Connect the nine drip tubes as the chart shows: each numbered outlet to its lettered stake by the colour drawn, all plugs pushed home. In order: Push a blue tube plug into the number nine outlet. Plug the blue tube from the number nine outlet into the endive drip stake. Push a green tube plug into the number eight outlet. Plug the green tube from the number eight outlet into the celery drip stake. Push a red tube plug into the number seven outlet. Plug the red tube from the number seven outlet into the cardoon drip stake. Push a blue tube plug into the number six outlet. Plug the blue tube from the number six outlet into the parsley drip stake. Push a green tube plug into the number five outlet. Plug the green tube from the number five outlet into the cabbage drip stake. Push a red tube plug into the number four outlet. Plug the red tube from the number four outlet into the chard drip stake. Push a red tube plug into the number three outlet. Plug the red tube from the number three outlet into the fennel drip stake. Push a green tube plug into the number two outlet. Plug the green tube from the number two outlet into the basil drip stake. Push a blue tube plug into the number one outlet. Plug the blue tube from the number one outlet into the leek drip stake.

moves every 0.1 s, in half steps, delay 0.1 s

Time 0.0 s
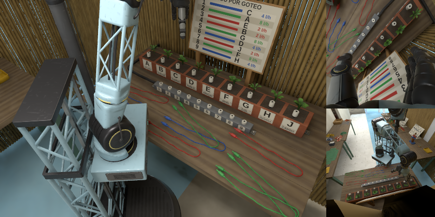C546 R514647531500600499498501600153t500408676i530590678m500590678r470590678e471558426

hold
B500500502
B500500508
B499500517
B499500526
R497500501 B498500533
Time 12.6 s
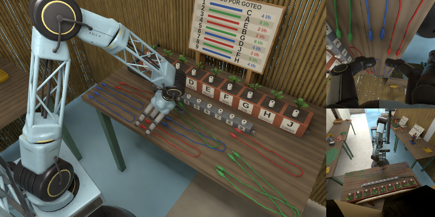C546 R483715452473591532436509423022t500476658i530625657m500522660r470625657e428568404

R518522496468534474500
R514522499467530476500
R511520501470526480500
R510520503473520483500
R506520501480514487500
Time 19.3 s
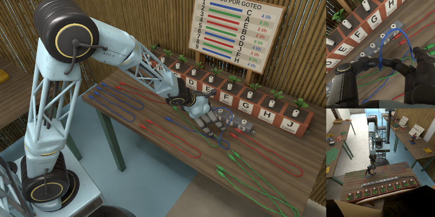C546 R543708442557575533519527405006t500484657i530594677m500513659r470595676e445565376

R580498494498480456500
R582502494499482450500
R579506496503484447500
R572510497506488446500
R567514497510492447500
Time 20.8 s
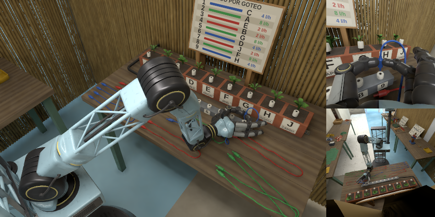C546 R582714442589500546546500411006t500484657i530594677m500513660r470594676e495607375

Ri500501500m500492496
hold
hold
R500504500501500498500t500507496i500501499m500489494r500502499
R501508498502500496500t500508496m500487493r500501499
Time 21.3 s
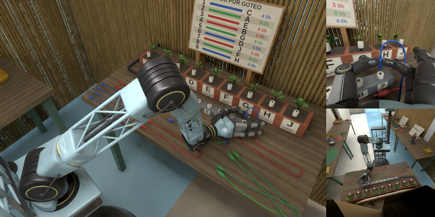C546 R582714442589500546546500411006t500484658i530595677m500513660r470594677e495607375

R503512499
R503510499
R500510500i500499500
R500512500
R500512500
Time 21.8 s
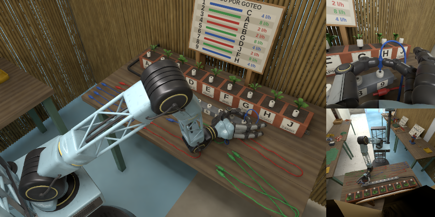C546 R582717442589498546546500411006t500484658i530595676m500513660r470595676e497610376

R500512500
R499512497
R499512497t500509495m500485492
R499514497t500511494m500482490
R501514498t500513493m500480488
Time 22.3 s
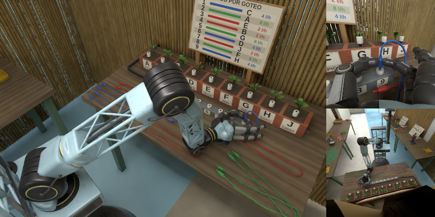C546 R582720441589498546546500411006t500484658i530594676m500513660r470595676e498612376

R501516498t500515491m500477485
R500518500t500517490m500475483
R500522500t500518489m500472481
R500524500
Rr500500501
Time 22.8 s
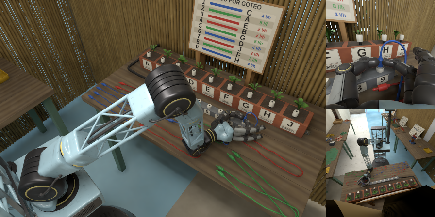C546 R582722441589498546546500411005t500485658i530594676m500513660r470595676e499614376

hold
hold
hold
hold
hold
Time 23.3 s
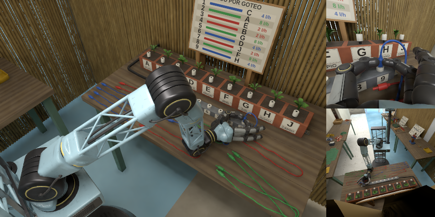C546 R582722441589498546546500411005t500485658i530594676m500513660r470595677e500615376

hold
hold
hold
R502512501i500501500m500472481r500500499
R502510501500500500500t500512492i500508497m500480487r500508496
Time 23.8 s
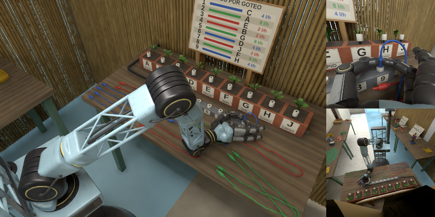C546 R582722441589498546546500411005t500485658i530594676m500513660r470595677e499614376

R502508501t500500497i500521488m500495495r500517491
R500508500t500492500i500522487m500507500r500522487
R495504497t500491500i500520487m500509500
R488498496t500491502i500514489m500510501r500512491e496494507
R476490494500502500500t500492501m500506501r500510491
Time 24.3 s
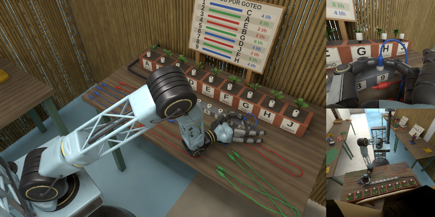C546 R582722441589498546546500411017t500479657i530619662m500519660r470616664e499614377

R463486497500506500500t500497500m500501500
R440480498498516504500t500500499
R420474501499526511500t500502500
R409472506501536516500
R407472510504540522500
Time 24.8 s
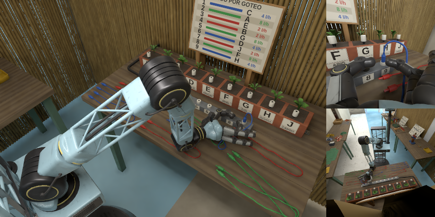C546 R567717440594503534534502406023t500475657i530624657m500522660r470624657e492605382

R405476513508540527500
R401476516513538532500
R398478518514536537500
R397480520517532541500
R400482522514528546500
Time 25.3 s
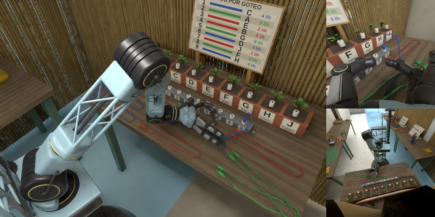C546 R545713443597524507503514401022t500476658i530624657m500522660r470624656e480593386

R405486522511522549500
R411490523506518553500
R418494523503516554500
R430496522502514556500e469468456
R438500519502512557500e487482455
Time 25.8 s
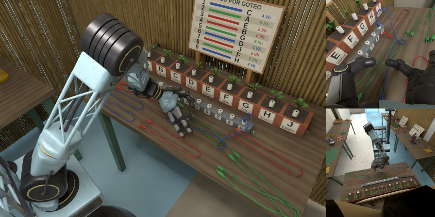C546 R521710448579561492477518404022t500476658i530624657m500522660r470624656e465578381

R445502519502510557500e507494456
R452506518502510557500
R459510517502510556500
R467512515504510556500
R473514513505508555500
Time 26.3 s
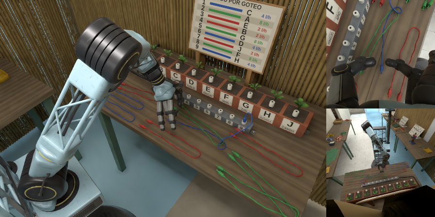C546 R506712452542590487462505408022t500476658i530624657m500522660r470624656e468578371

R479518509505506550500
R485522508504506543500
R488524505504504536500
R494524503505502525500
R497522501503502515500
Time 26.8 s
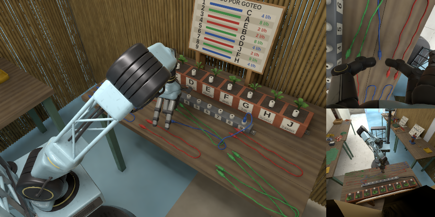C546 R499717454503599489457491410022t500476658i530624657m500522660r470624656e484590363

R499512502
hold
hold
hold
hold
hold
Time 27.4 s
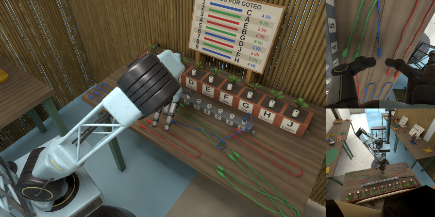C546 R499720455496599491457490410022t500476658i530624657m500522660r470624656e487594362

hold
R498514499500496500500
R496528498500494500500
R494548499499492502500
R492558498499490502500
R494560499
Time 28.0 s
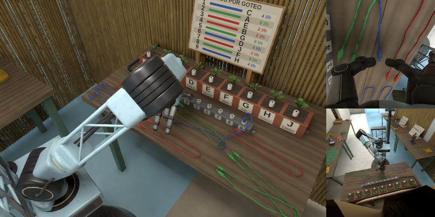C546 R498729454496599490462489408022t500476658i530624657m500522660r470624656e491599364

R497548501
R500534500
R500520500
R500508500
R499504497500498500500
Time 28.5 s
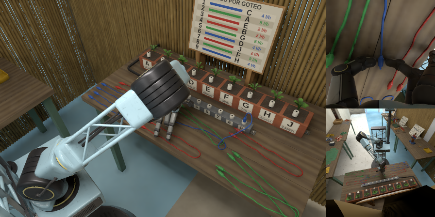C546 R497736455496599490463489408022t500477657i530624657m500522660r470624656e494603366

hold
R499504497500500500500t500499501
hold
hold
Rt500501501m500497500
Rt500504501m500495500
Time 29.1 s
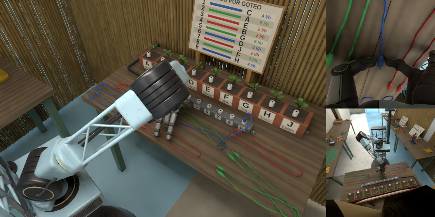C546 R497736455496599491463490407022t500477657i530624657m500522660r470624656e493602366

hold
Rm500495500
Rt500503501m500495500
Rm500495500
Rt500498501m500499500
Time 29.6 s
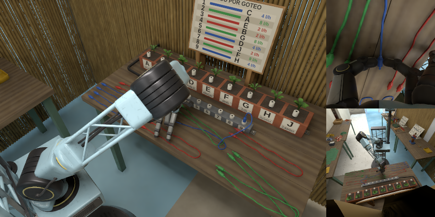C546 R497736455496599491463490407011t500481657i530624657m500515660r470624656e493602366

Rt500501499i500499502m500494497r500499501
Rt500505497i500496504m500488493r500496503
Rt500509495i500493506m500484490r500494505
Ri500493506m500486492r500492506
Rt500510496i500492506m500486493r500492506
